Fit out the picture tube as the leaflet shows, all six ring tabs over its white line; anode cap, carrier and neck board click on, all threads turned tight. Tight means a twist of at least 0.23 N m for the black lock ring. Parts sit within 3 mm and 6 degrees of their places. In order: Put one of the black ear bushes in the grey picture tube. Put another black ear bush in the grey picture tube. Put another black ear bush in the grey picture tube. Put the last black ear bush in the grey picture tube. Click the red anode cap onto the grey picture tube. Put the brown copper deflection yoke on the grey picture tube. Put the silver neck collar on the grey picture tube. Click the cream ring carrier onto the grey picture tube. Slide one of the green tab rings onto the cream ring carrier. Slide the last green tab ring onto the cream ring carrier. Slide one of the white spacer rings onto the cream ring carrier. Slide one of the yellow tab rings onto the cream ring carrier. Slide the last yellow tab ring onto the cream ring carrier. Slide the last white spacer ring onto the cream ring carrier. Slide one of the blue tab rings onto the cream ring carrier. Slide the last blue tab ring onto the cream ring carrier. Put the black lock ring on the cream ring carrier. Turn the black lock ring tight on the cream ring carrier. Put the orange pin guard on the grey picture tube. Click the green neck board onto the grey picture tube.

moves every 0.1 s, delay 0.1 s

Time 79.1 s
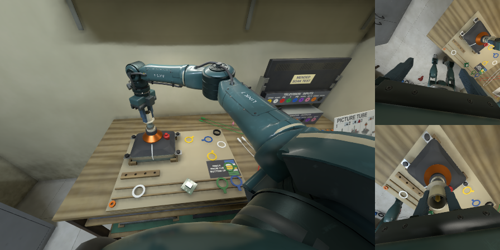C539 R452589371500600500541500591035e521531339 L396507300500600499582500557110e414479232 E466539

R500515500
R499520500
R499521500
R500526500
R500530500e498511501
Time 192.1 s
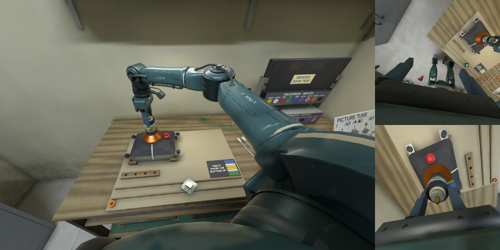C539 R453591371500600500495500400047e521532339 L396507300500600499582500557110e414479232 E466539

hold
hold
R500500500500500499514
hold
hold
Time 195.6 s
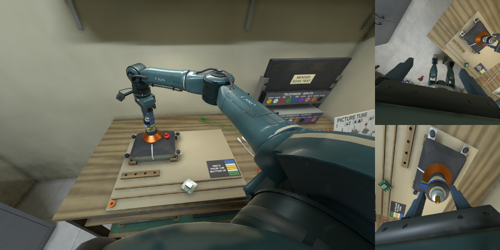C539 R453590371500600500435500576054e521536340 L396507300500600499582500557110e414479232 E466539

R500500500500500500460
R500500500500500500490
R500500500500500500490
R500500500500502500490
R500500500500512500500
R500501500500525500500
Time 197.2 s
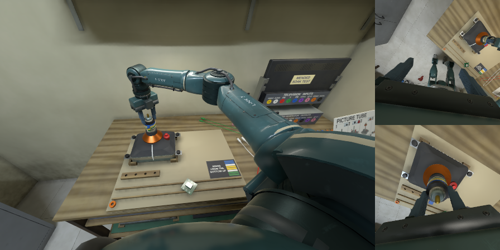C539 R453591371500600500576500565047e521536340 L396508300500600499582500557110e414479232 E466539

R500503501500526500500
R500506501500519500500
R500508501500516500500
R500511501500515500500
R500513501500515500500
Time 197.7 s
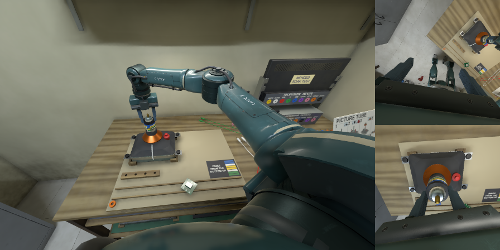C538 R452591371500600500597500525047e520534340 L396507300500600500582500557110e414479232 E466539

R500516501500515500500
R500516501500515500500
R500516501500515500500
R500516501500515500500
R500516501500515500500
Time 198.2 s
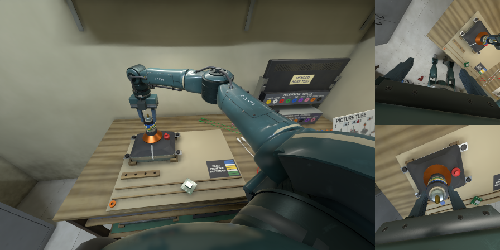C538 R452591371500600500600500500047e520534340 L396507300500600500582500557110e414479233 E466539

R500516501500515500500
R500516501499515500500
R500516501499515500500
R500516501500515500500
R500516501500515500500
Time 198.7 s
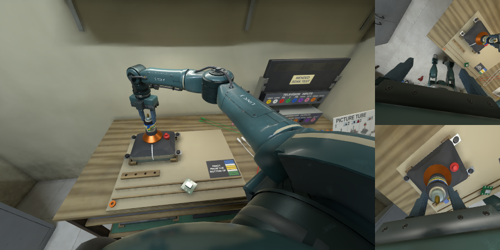C538 R452591372500600500595500470047e520534340 L396507300500600500582500557110e414479233 E466539

R500516501500515500500
R500516501499515500500
R500516501499515500500
R500516501500515500500
R500516501500514500500
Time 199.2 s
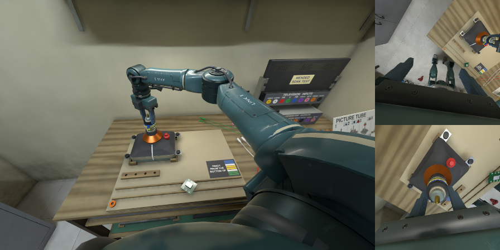C538 R452591372500600501584500445047e520534340 L396507300500600500582500557110e414479233 E466539

R500516501499511500500
R500516501499507500500
R499502502500499500500
hold
R499502502500497500500
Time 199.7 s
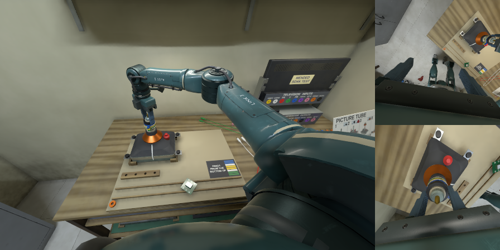C538 R452591371500600500575500433047e520534340 L396507300500600500582500557110e414479233 E466539

hold
hold
R499506501
R499511501
R499514502500501500500
R499517502500504500500
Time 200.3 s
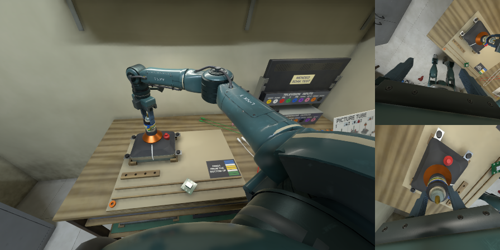C538 R452591371501600500576500435047e520534340 L396507300500600500582500557110e414479233 E466539

R499518502500507500500
R499518502500508500500
hold
R499518502500502500500
hold
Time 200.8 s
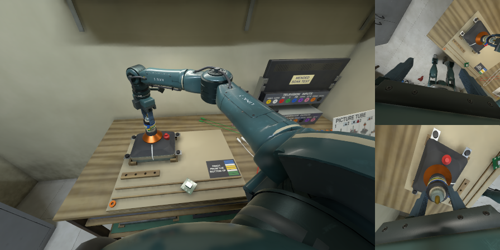C538 R452591372501600500569500428047e519534340 L396507300500600500582500557110e414479233 E466539

hold
R499514502
R499509502
R499506502
R499503501
R499502501
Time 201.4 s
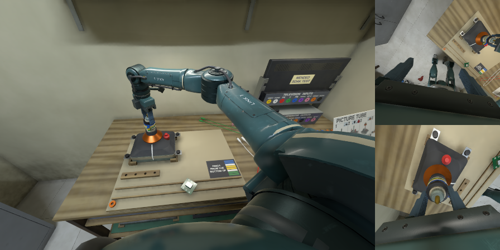C538 R452591371501600500569500428047e520534340 L396507300500600500582500557110e414479232 E466539

hold
hold
R500500500
hold
hold
hold
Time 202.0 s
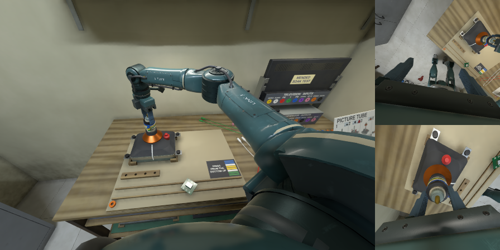C539 R452591371501600500569500428047e521534339 L396507300500600499582500557110e414479232 E466539

R500500500500500500514
hold
hold
hold
hold
R499495500500499500500
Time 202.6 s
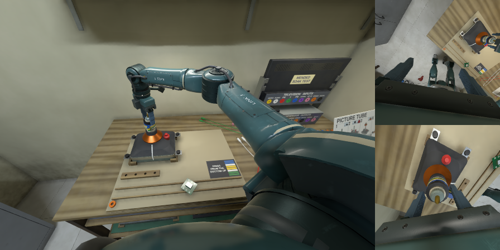C539 R452591371501600500569500428061e521534339 L396507300500600499582500557110e414479232 E466539

R498489498500498500500
R494488488500497501500
R490493476500496501500
R485502463500494500500
R481511455500492500477
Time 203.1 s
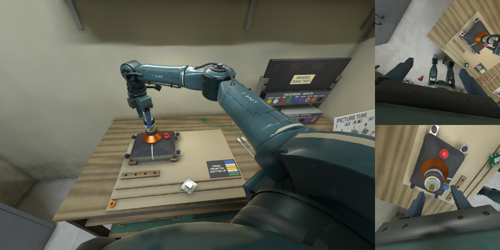C539 R450587366500600500572500430061e521532339 L396507300500600499582500557110e414479232 E466539

R480519451500491500500
R480524452500491500500
R481527453500491500500
R481530454500491500500
R482532455500491500500
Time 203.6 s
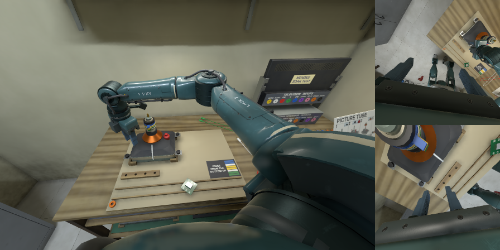C539 R440598339500600501582500443038e515535338 L396507300500600499582500557110e414479232 E466539

R482534456500491500500
R482534457500491500500
R483535459500491500500
R484537460500491500500
R484538461499491501500
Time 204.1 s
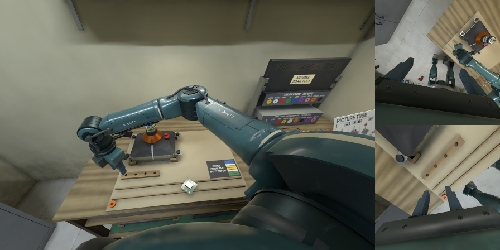C539 R432614319500600501590500456038e504544332 L396507300500600499582500557110e414479232 E466539

R485538463499491501500
R486537466500492500500
R489530474500494500500
R492521482500496500500
R496512492500498500500
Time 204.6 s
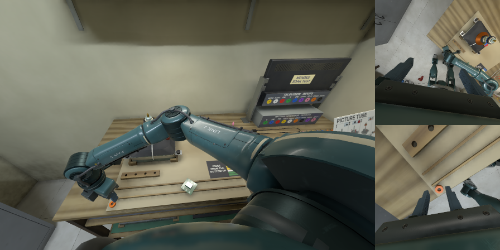C539 R424634300500600500595500470038e493555323 L396508300500600499582500557110e414479232 E466539

hold
R500500500
hold
R500500500
R501504500
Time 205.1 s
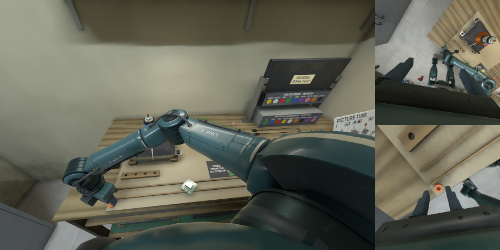C539 R423636298500600500596500472038e491557321 L396507300500600499582500557110e414479232 E466539

R502509498
R502513498
R501513498
R501510499
R500506500
